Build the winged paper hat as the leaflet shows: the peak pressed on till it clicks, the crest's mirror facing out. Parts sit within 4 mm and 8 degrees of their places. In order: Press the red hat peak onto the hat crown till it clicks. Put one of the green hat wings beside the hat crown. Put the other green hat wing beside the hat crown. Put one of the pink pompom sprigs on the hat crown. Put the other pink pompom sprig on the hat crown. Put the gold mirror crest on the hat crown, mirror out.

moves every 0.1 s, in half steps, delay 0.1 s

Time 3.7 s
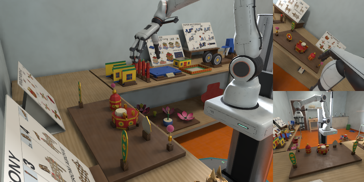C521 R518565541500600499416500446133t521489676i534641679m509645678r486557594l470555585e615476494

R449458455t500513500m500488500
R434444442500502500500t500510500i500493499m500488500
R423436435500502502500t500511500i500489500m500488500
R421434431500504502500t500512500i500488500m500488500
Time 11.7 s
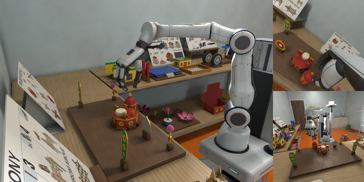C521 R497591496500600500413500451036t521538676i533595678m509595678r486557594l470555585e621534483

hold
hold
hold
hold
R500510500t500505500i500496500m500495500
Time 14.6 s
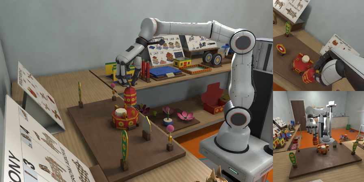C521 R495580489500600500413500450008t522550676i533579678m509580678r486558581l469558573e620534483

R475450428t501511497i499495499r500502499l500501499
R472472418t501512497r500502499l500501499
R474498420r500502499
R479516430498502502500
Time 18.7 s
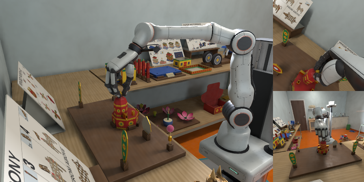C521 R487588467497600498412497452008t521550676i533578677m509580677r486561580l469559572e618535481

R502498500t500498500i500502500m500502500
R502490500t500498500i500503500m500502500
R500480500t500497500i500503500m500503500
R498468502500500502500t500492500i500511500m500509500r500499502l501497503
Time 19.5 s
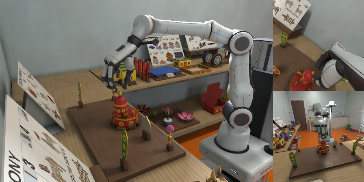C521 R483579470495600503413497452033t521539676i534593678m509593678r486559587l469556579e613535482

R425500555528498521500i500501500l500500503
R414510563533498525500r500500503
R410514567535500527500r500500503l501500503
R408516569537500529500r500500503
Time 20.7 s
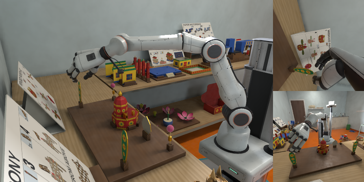C521 R431585511455567559416491446034t521539676i534594678m509594678r486557594l470555584e588544484

R498500502502500504500
hold
hold
hold
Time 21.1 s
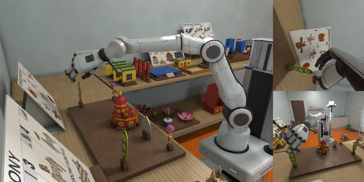C521 R429585512453565560417490445034t521539676i534594678m509594678r486557594l470555584e589544484

hold
hold
R504496500
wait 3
R500506500502500498500t500503500i500498500m500498500
R498518500504502498500t500505500i500496500m500495500
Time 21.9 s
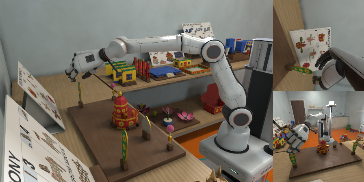C521 R429585512453564561417491445033t521539676i534594678m509593678r486557594l470555584e588544484

R498534498504502496500
R500544498504502496500t500504500i500496500m500495500
R500548500t500504500i500496500m500495500
R502544500i500496500m500495500
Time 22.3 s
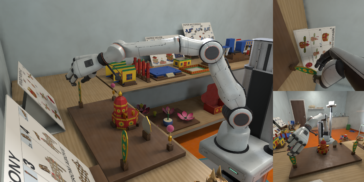C521 R429594511456564563416495447022t521545676i534589678m509587678r486557594l470555584e586545484

R502532500t500504500i500496500m500495500
R502518500t500504500i500496500m500495500
Rt500504500i500496500m500495500
R504500500t500504500i500496500m500495500
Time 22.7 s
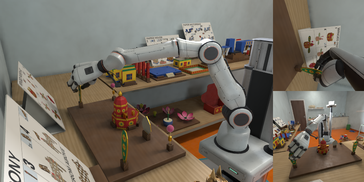C521 R429600512456564563416495447011t522550677i534584678m509581678r486557594l470555584e586545484

Rt500504500i500496500m500495500
Rt500504500i500495500m500495500
Rt500504500i500495500m500496500
Rt500504500i500495500
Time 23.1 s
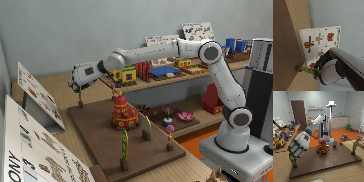C521 R429600511456564563416495446003t522553677i534579678m509576678r486557594l470555584e586545484

Rt500499500i500495500m500500499
Rt500506498i499498499m500496498r500500499
Rt501514495i498496497m499493496r500500496l500501497
Rt502521493i498495497m499491496l501501496
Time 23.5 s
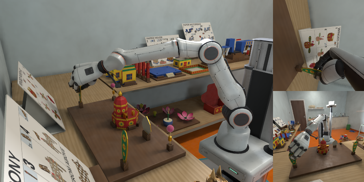C521 R429600511456564563416495447000t521554677i533575678m509575678r486557593l470555584e586545484

Rt502519493i499493497r500500496
Rt502517494r500500496l501501496
R502496500m499491496r500500496
R502490500r500501496l500501497
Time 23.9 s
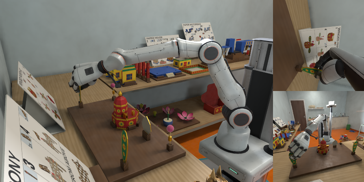C521 R429600511456564563416495447000t522556676i534576677m509574678r486557587l470557578e586545484

R502482500r499501496l500501497
R502470500
R504460500r499501496l500501497
R506452501496500496500
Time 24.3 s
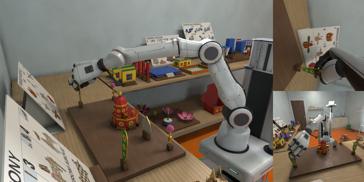C521 R429594511456564563416495446000t522556676i534576677m508574678r486558583l469558575e586545484

R510454503489500493500r500501497l500501497
R518470504479500488500r500502498
R527486505468500481500
R535502509456500476500
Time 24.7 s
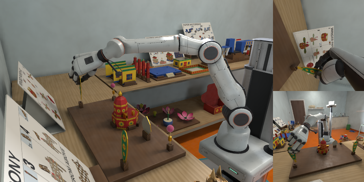C521 R432588511461574555415495447000t522556676i534576677m508574678r486559580l469559572e585546486

R541516510447500471500
R543524512445500467500
R543526512443500467500
R543530512442500465500
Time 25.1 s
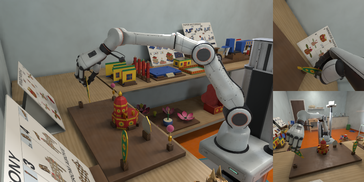C521 R443594511481597517414492449000t522556676i534576677m508574678r486560580l469559572e579551494

R543532512442500465500
R543534512442502465500
R543534512444502465500
R543536510445500467500
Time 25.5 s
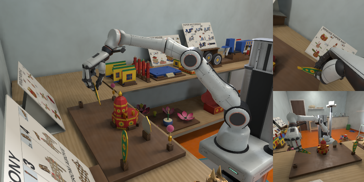C521 R452600511501598480412491453000t522556676i534576677m508574678r486560580l469559572e570562506

R543538506447500469500
R540538500455500470500
R537536492463500475500
R529528487476500484500
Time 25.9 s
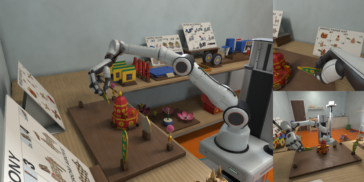C521 R461607510520582447411493455000t522556676i534576677m508574678r486560580l469559572e566570514

R523522486489500491500
R515514485
R509508489
hold
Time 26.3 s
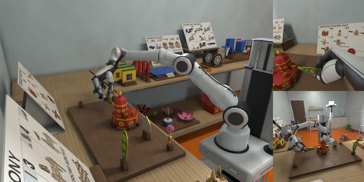C521 R465611507524577440410494456000t522556676i534576677m508574678r486560580l469559572e568567513

hold
hold
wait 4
R502496498498498502500
R502496496498496504500
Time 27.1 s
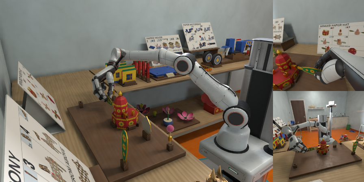C521 R465611507524577440411494456000t522556676i534576677m508574678r486560580l469559572e568568513

R500496496497494506500
R499494494497492510500
R500496496497494508500
R500496496498496504500
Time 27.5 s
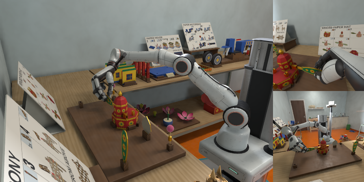C521 R464610506522577440413488452000t522556676i534576677m508574678r486560580l469559572e567569514

hold
hold
hold
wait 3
Rt501516494i498492497r500501499
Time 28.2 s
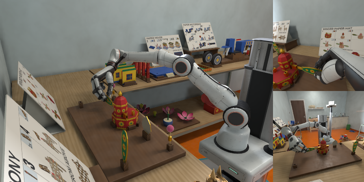C521 R464610505522577440414487451000t521556676i534576677m508574678r486561579l469559572e567569514

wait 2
R504498498500500502500
R504498496
R505498493
R507498493
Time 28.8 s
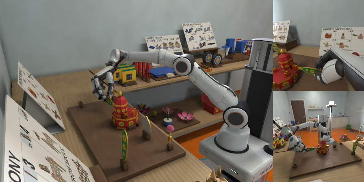C521 R465610505522577440414486451000t521556676i534576677m508574678r486561579l469559572e568568513

R507498491
R505498491
R505498493
hold
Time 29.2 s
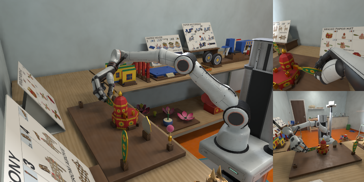C521 R465610503522577440414486451000t521556676i534576677m508574678r486561579l469559572e569566512

hold
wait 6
R504498496
R505498493
R507498491
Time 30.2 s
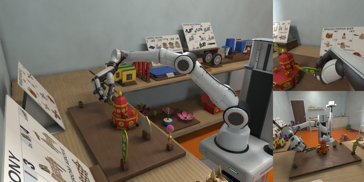C521 R466610502522577440414486451000t521556676i534576677m508574678r486561579l469559572e569566512

R507498491500500498500
R509498487
R509498487
R509496487
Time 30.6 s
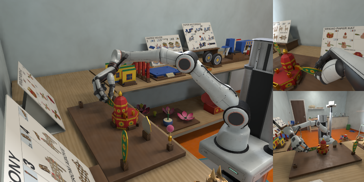C521 R467610500523577440414487451000t521556676i534576677m508574678r486561579l469559572e571563511

R509498489
R507498491
R505498493
hold
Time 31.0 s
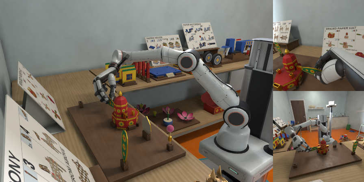C521 R468610498523577440414487451000t521556676i534576677m508574678r486561579l469559572e572562509

hold
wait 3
R504498498t500509497i499496499m500496498
Rt500501500i500499500m500499500
Rt500499500i500501500m500501500
